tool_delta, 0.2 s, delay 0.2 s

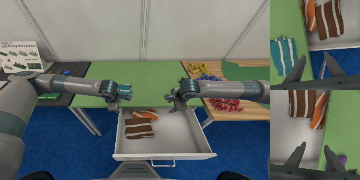R 235 571 363, 0 97 26, -1 -26 97, 60. L -113 568 361, 1 96 27, 0 27 -96, 60. Base. Head 0 48. Camera 1469, 0 74 67, 100 0 0

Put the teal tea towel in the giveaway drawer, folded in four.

R504503502500500500500 L496497504500500500500 B500500501
